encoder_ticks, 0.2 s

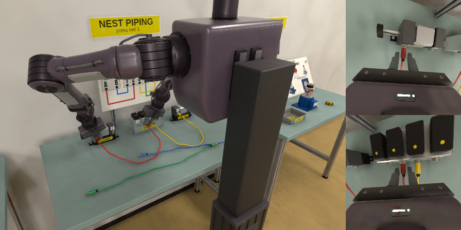R joints 81 11 -124 76 -31 -16 -23, 561 18 65, 38 24 -89, 0 -97 -26, 22. L joints 78 56 -120 85 -22 -3 -59, 559 298 64, 40 -23 -89, -1 -97 25, 22. Torso joints 901. Base. Camera -471 514 702, 75 -48 -46, -54 -84 1
2967,2176,640,2918,1701,1861,1786,22,2936,2683,683,3011,1799,2015,1371,22,901,0,0,2048

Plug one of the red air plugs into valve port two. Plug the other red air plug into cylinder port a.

2966,2173,640,2911,1700,1865,1785,22,2935,2679,684,3004,1799,2019,1372,27,900,0,0,2048
